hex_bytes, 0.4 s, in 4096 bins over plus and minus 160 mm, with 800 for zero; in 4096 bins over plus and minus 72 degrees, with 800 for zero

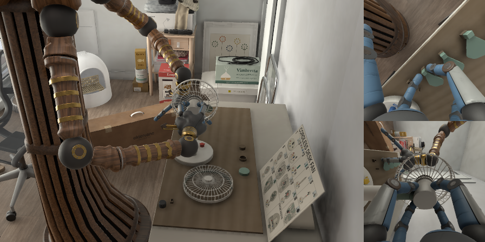R 48 829 1465, 10 0 100, 70 -71 -7, 50, tips 0 -33 178, 35 1 178, 0 36 177, -34 1 177. L 4 1066 1742, -1 100 1, 10 -1 99, 22, tips 0 21 179, 145 0 158, 0 -21 178, -142 0 161. Base. Camera 1886, 0 52 86, 100 0 0

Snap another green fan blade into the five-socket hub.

800800800800800800D23800800800800800800800800800800800800800800800800800800F3980079880480080080080085F7FA7E68007E1800800800
